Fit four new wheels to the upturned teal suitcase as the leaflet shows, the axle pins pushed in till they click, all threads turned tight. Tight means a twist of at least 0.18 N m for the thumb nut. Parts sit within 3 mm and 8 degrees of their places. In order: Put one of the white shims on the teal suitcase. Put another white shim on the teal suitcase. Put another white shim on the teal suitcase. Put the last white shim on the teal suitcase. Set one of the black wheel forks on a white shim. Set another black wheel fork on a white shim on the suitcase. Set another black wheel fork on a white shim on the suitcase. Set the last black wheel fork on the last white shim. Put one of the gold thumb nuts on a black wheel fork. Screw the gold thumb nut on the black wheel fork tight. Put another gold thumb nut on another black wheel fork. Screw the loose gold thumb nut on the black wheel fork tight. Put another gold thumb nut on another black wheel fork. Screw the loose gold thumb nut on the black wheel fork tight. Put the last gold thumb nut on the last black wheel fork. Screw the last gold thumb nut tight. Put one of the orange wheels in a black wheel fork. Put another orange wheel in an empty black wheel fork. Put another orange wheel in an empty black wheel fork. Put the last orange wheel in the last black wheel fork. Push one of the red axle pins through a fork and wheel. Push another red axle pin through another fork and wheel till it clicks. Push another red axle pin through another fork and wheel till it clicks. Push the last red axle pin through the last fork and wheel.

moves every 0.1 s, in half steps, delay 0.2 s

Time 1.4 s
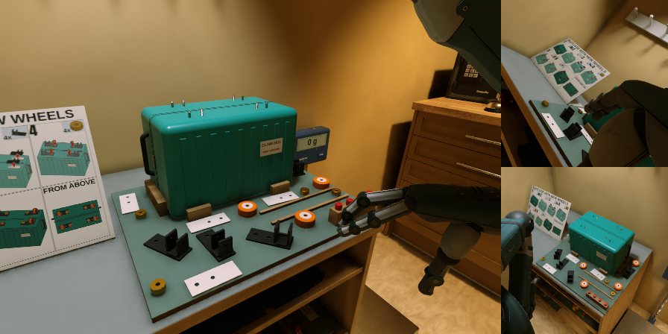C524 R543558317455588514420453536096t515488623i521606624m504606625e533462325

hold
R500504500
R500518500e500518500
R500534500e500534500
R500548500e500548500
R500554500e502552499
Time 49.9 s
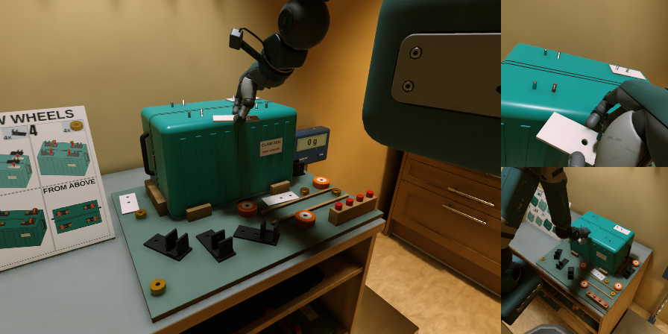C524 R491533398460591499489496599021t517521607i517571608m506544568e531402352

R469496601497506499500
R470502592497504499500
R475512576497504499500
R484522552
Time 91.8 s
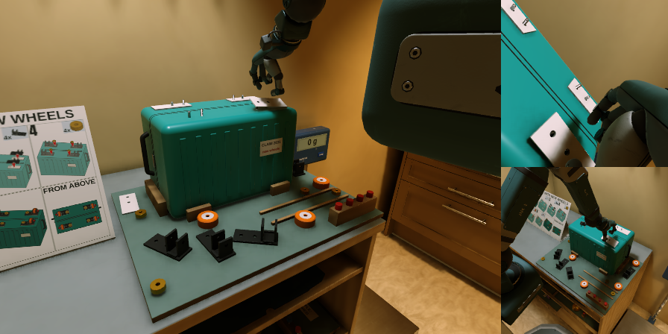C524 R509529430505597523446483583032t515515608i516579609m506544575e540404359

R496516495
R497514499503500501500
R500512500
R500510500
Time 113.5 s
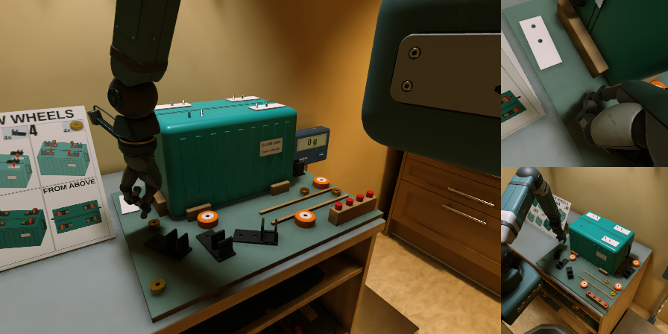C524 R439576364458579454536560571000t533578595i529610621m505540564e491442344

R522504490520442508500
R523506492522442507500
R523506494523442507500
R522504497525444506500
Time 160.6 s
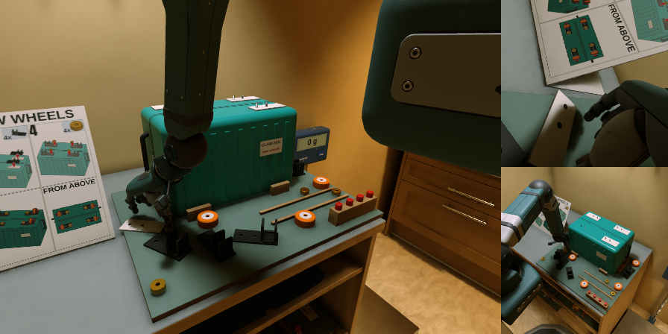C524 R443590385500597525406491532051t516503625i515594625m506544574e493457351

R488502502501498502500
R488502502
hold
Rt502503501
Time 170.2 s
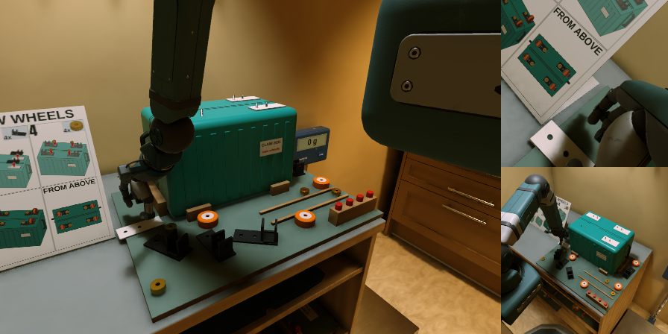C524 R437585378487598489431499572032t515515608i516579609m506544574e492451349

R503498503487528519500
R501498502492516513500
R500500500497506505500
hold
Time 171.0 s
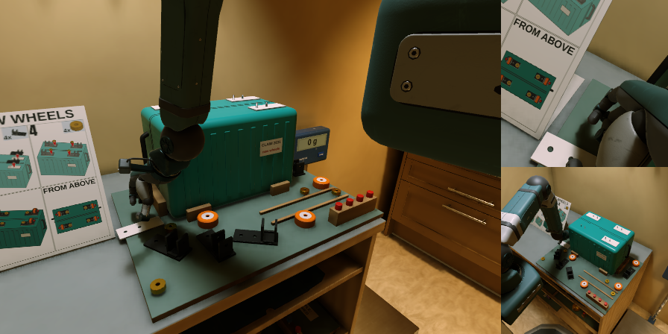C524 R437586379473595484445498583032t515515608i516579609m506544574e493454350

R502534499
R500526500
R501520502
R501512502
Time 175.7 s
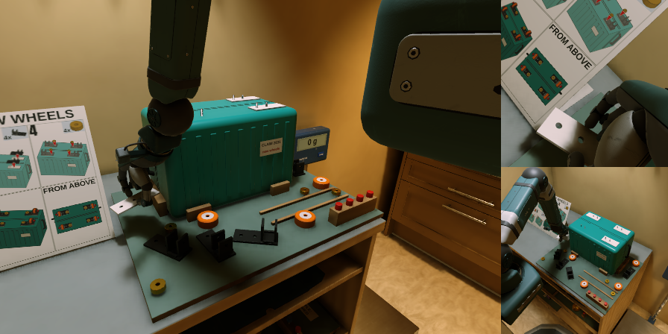C524 R439573378497600493422502563021t517521607i517571608m506544568e495438347

R503428503509452465500
R504434507507450464500
R507440508507448464500
R509446508506446466500
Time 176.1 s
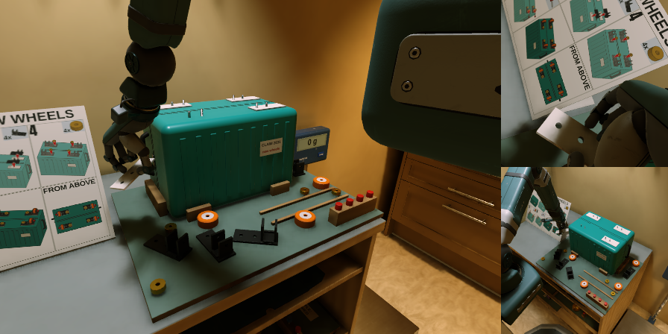C524 R441557378521598504408518535021t517521607i517571608m506544568e498426343

R510450509502446468500
R510454511500446468500
R513456514499444471500
R516460516497444472500
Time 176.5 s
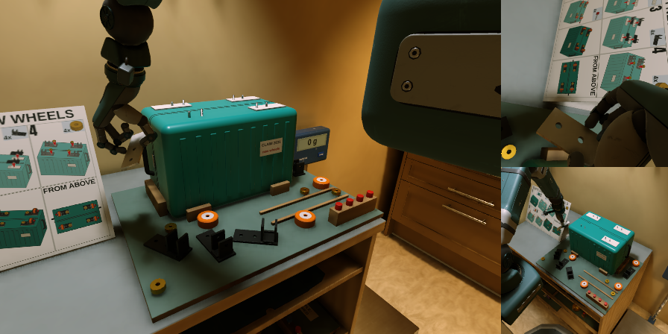C524 R443546380539590520408540499021t517521607i517571608m506544568e500422342

R518462515493444473500
R518466517492444475500
R519468519490444476500
R522470520486444477500
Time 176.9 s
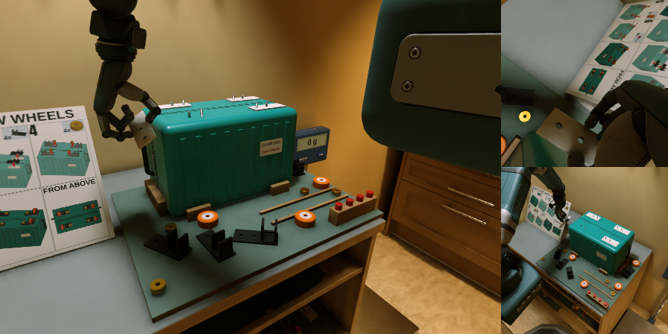C524 R447537384545582535426556463021t517521607i517571608m506544568e501422343

R522472520484444478500
R524474521481444481500
R525476523477444482500
R525476525475444483500
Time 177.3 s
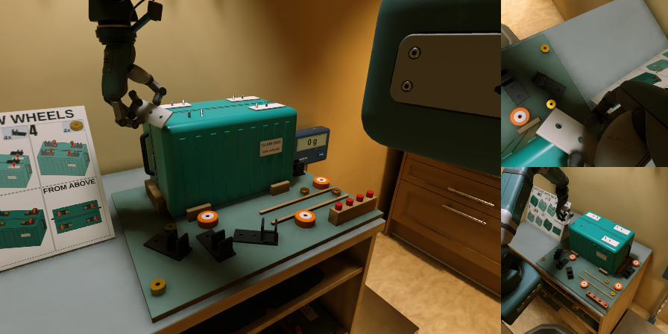C524 R451531389541579545458560432021t517521607i517571608m506544568e501424345

R525478525472446486500
R525480525471448489500
R525480525467448490500
R524480528464448493500
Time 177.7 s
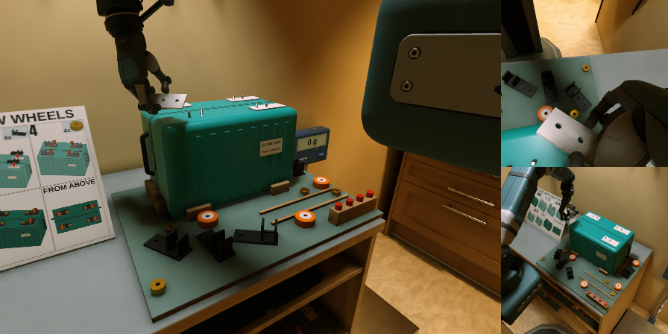C524 R456526394531584545496548413021t517521607i517571608m506544568e501429350

R524480528463452496500
R524480526461456498500
R521480525462458500500
R518478521465464501500
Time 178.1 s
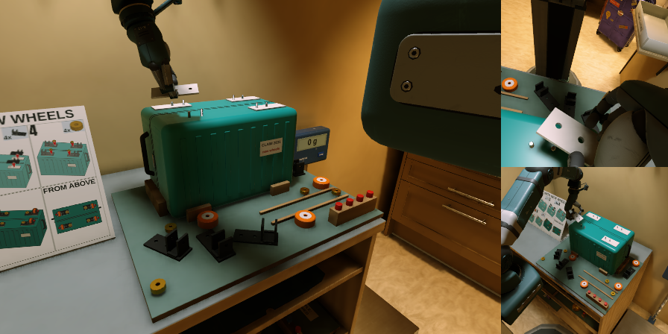C524 R461522400521593531531524408021t517521607i517571608m506544568e502437356

R515476518471472501500
R508484510484484501500
hold
R499500498
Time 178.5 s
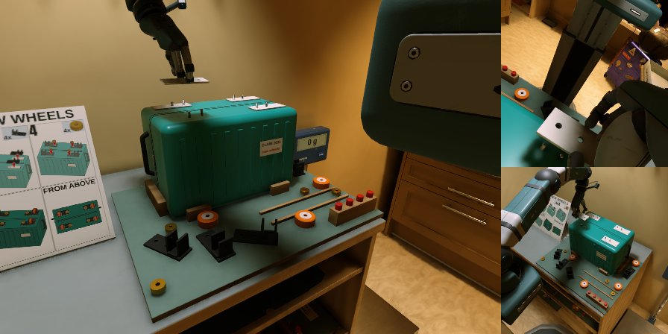C524 R465517404515598513553503415021t517521607i517571608m506544568e502446360

hold
R499502498
R499516498499500498500
R499530496499502496500
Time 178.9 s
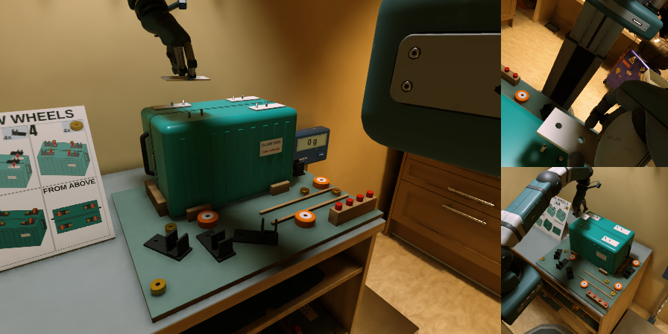C524 R465517404515598512553503415021t517521607i517571608m506544568e502446360

R498540494
R499540496
R501534497
R502530499
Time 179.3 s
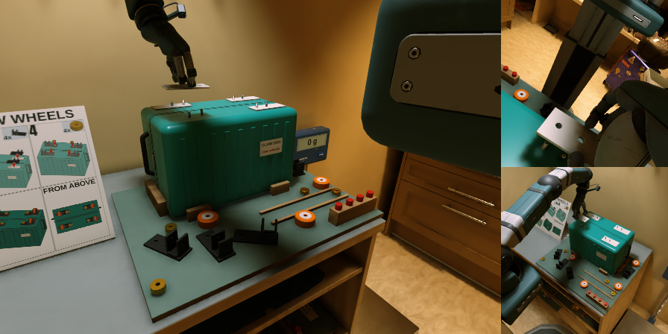C524 R465524403517598512553501415021t517521607i517571608m506544568e501451360

R500524500
R500518500
R500514500
R500512500500500500500
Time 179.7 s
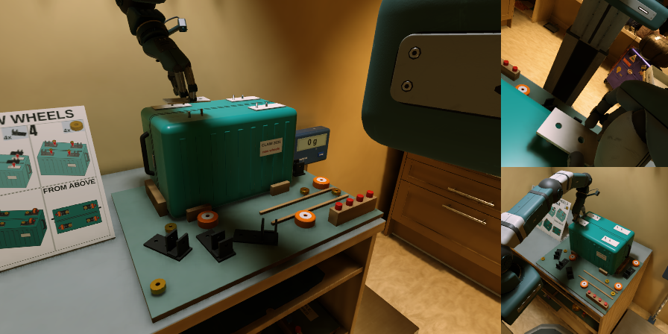C524 R465529403517598512553501415021t517521607i517571608m506544568e501454361

R500508500
hold
hold
hold
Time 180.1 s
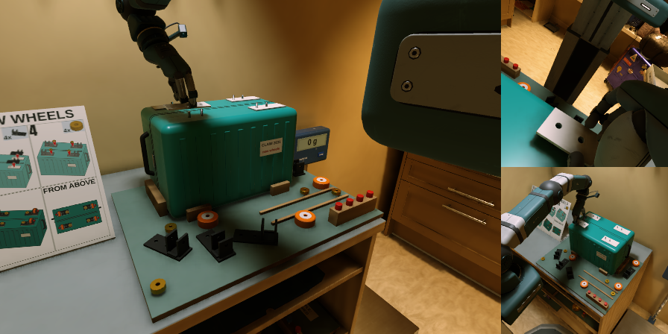C524 R465532403517598512553501415021t517521607i517571608m506544568e501456361

R500502500
R503504501
R503506501
R502506499
R500506500
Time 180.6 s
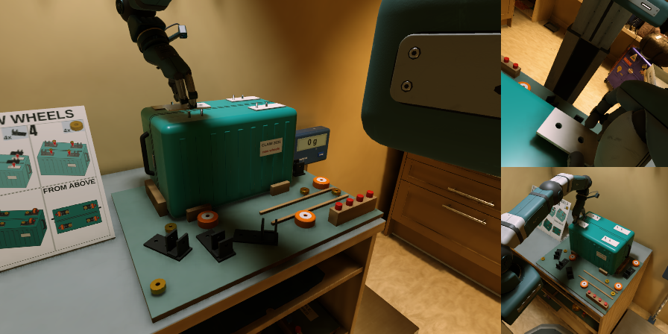C524 R465532403517598512553501415021t517521607i517571608m506544568e501456361

hold
R500502500
hold
hold
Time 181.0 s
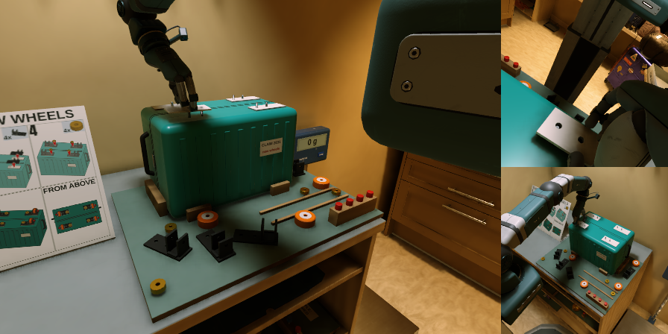C524 R465533403517598512553501415021t517521607i517571608m506544568e501457361

hold
R500502500
R500506500
R500508500
R500508500
R500508500
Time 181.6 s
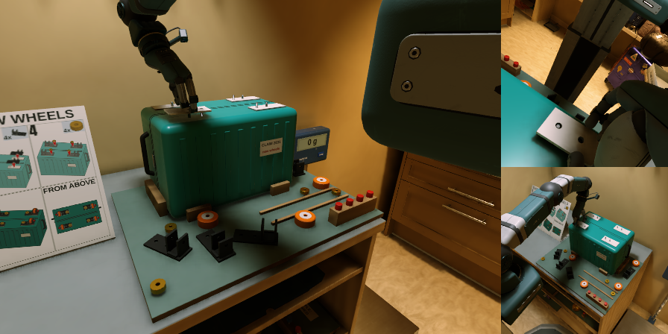C524 R465534403517598512553501415021t517521607i517571608m506544568e501458361

R500508500
R500508500
R502508499
hold
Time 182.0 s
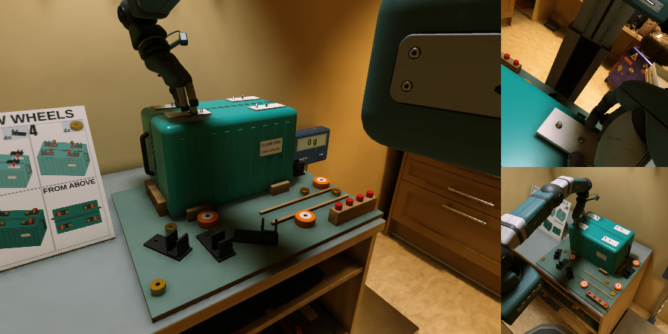C524 R465536403517598512553501415021t517521607i517571608m506544568e501459361

hold
R500500500
hold
hold
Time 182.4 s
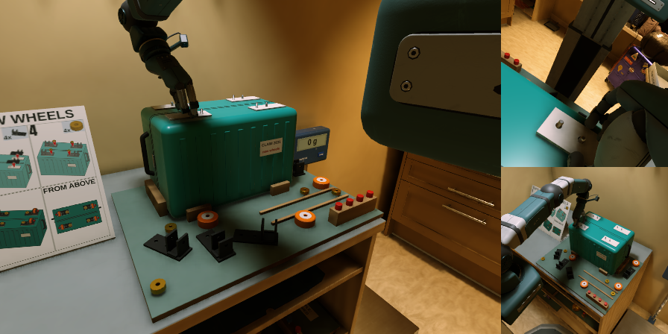C524 R465537403517598512553501415022t517521607i517571608m506544568e501459361

Ri500497499
Rt500501500i500499500
Rt500499500i500501500
Rt499496500i500503500
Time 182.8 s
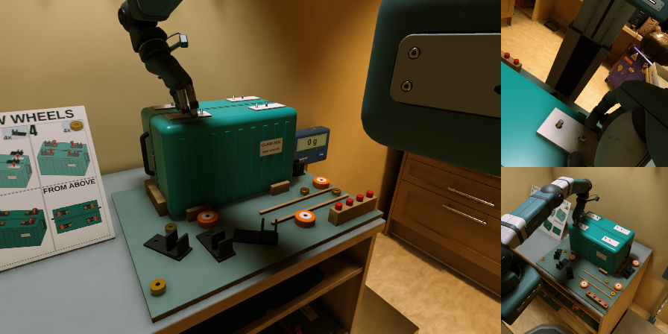C524 R465537403517598512553501415022t517521607i517571608m506544568e501460361

Rt499494501i500506500
Rt499494502i499508501m500500503
Rt499497501m500500505
Rm500500505
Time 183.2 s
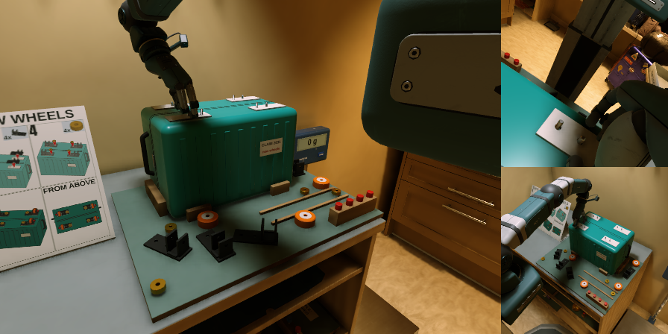C524 R465537403517598512553501415030t516516608i517577609m506544568e501459361

Rm500500504
Ri499500500
hold
R500496500
R500492500
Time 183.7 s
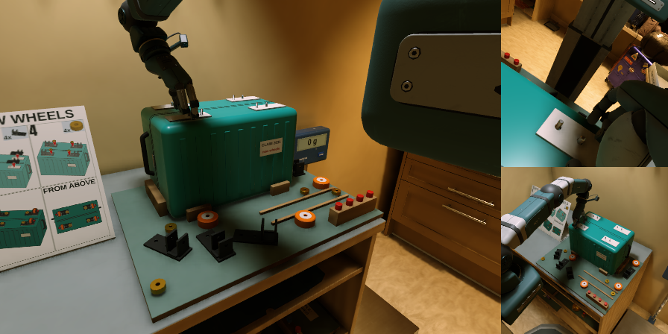C524 R465537403517598512553501415032t516515608i516580609m506543574e501459361

hold
hold
hold
R500492500
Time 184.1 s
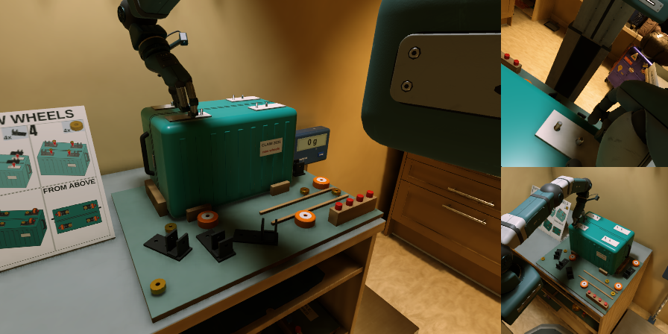C524 R465536403517598512553501415032t516515608i515580609m506544574e501459361

R502484499
R502476499
R501470502
R501464502
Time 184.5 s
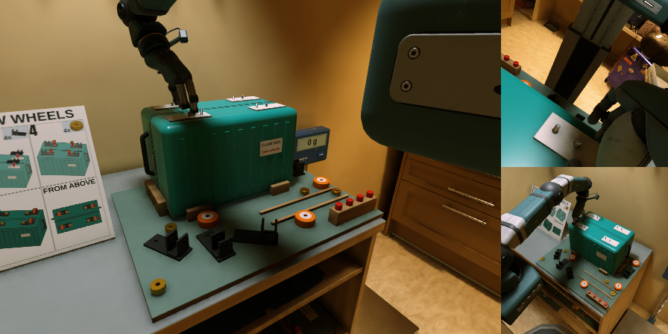C524 R465533403517598512553501415032t516515608i515580609m506544574e501456361

R500460500
R500472500
hold
R500500500
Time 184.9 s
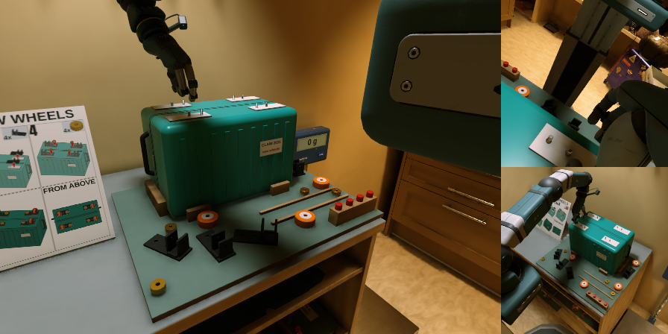C524 R465526403516598512553501415032t516515608i515580609m506544574e501451360

hold
hold
Rt501498504i500503505m500500504
Rt501491512i501511513m499501521
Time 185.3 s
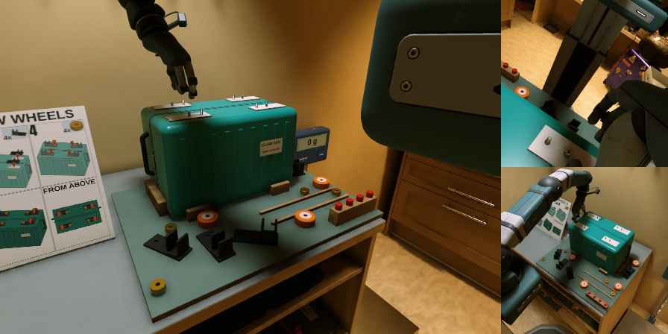C524 R465526403517598512553501415032t516515608i515580609m506544574e501451360

Rt501483515i502520515m498522542
Rt499479511i504518510m498555545
Rt500483504i505513502m499554529
Rt499490500i504505499m500538509
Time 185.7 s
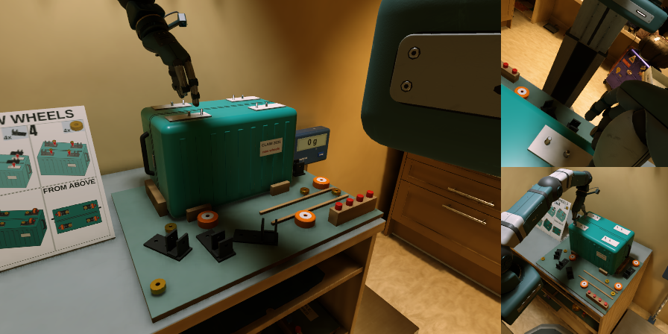C524 R465526403517598512553501415069t516498624i517601625m504563617e501451360

Rt499496499m500519500
hold
hold
hold
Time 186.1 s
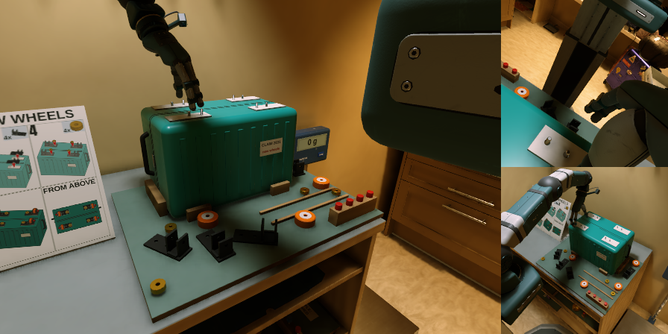C524 R465526403517598512553501415096t515488623i521605624m504605626e501451360

R510502480506500504500t500505501i500492501m500494500
R521506457510498509500t500511501i500484501m500488500
R529504444513496513500t500515501
R532508439513496514500t500513500i500488500m500489500
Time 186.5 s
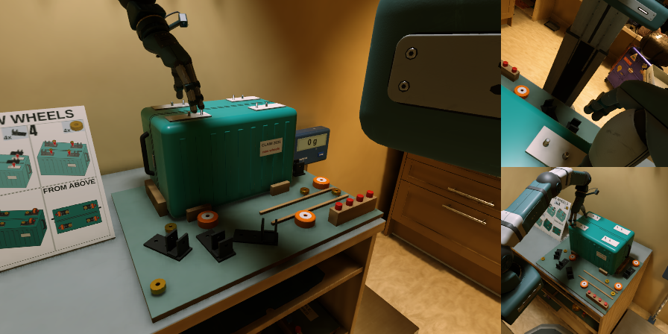C524 R467527399514598515553506415091t515493624i521597625m504600626e502440358

R539524428517494518500t500512500i500488500m500488500
R548540416518494521500t500512500i500488500m500488500
R550554411518492521500t500513500i500488500m500488500
R550566416518492523500t500511500i500488500m500488500
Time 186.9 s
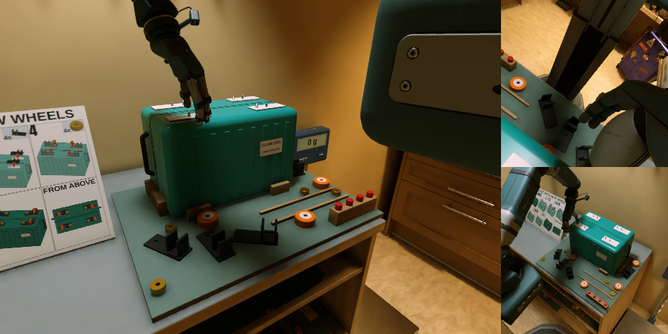C524 R474532384500596528554523419059t515509624i521581625m504585626e508418348

R543576426518492523500t500510500i500488500m500488500
R539582434518494521500t500509500i500495500m500487500
R536586439516494522500t500509500i500495500m500494500
R534590444516492522500t500503500i500497500m500494500
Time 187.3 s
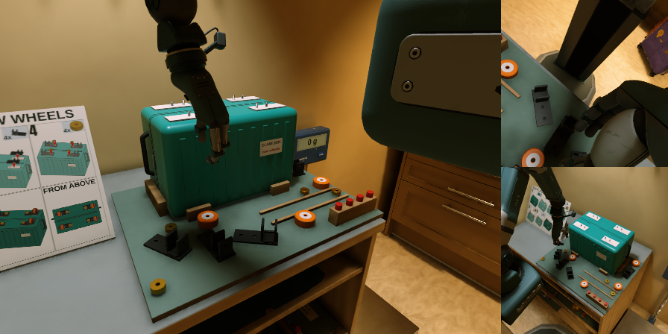C524 R482547368482590540553543427032t515522625i521568625m504571626e509411341

R532592451513492521500t500504500
R524592460510494518500t500504499i500497499m500497499
R516584471508496512500t500501500i500499500m500499500
R511568482504496507500t500505499i500497499m500498499
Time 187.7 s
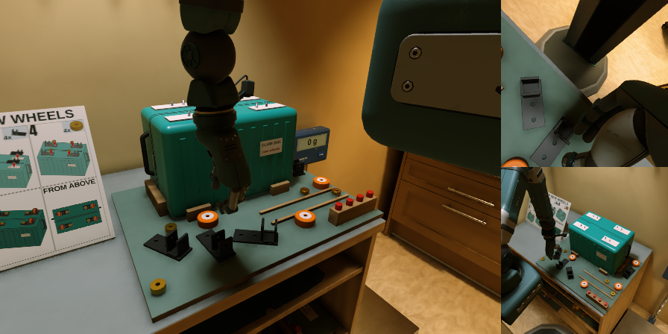C524 R488566358468582547549557434022t515528624i521564625m504565625e501420342

R506536492t501510497i500493498m500496498
R501512497t500501500i500501500m499500500
Rt500497501m500501501
hold
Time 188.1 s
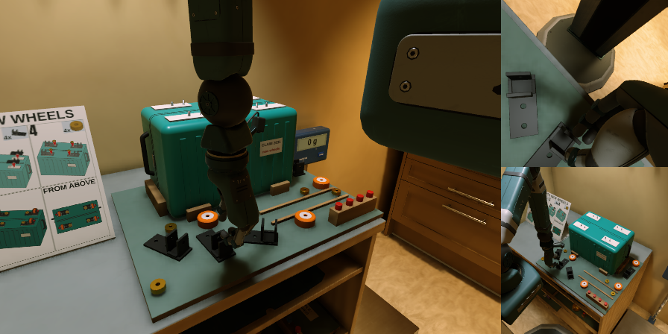C524 R489575355464580548548560436011t516535623i521560624m504562624e497428343

R500504500
R500518500
R499532498
R499538498
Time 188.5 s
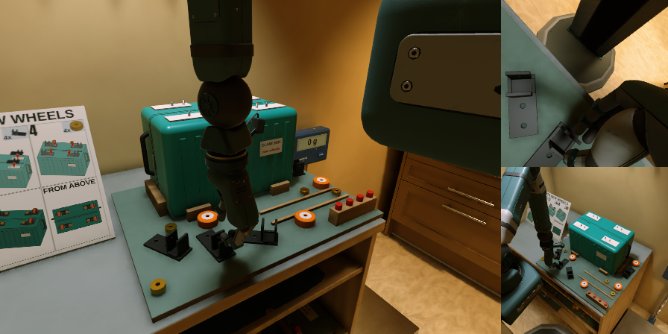C524 R489577355464580548548560436020t515530624i521564625m504564625e496429343

R499538498
R502530499501500502500
R502524499
R502520499
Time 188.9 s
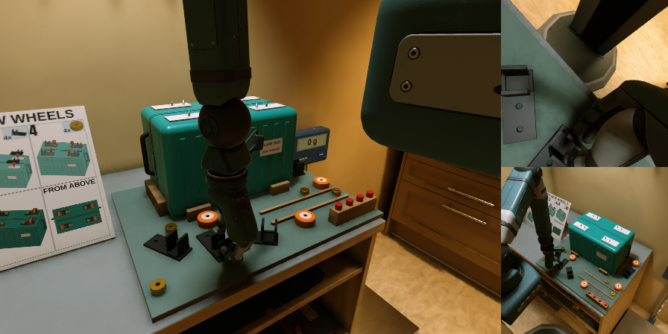C524 R489584355464580548548560436020t515530624i521564625m504564625e494437344

R500516500
hold
hold
hold
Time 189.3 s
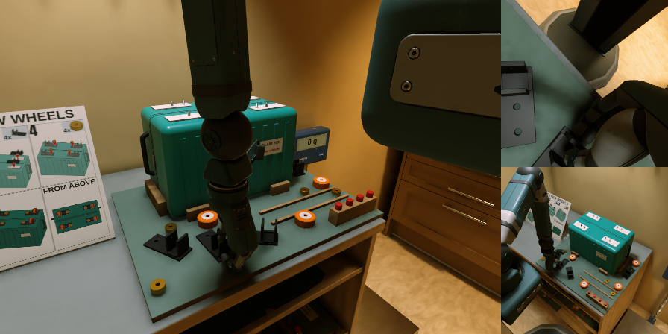C524 R489587355464580548548560436020t515530624i521564625m504564625e493440345

Rt500505500i500496500m500495500
hold
Rt500505500i500496500m500495500
Rt500501500i501500500m500499500
Rt500502499m500499499
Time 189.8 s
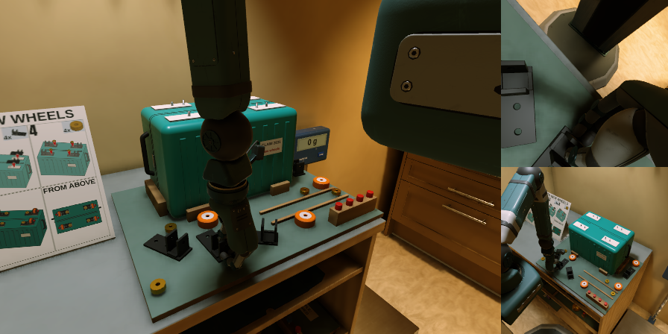C524 R489587355464580548548560436012t515533625i521561625m504560626e493440345

Rt500503499i500499500m500498499
hold
hold
hold
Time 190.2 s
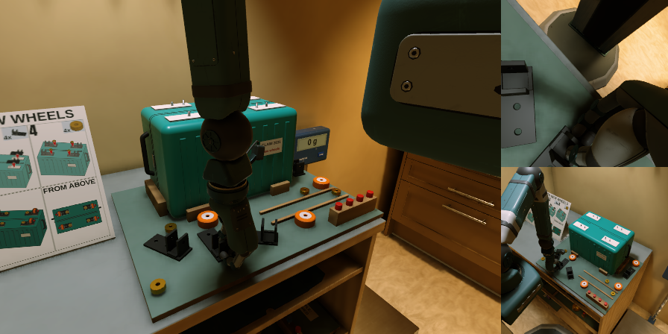C524 R489587355464580548548560436010t516535624i521560625m504559625e493440345

R500488500
R500476500
R500464500
R500454500
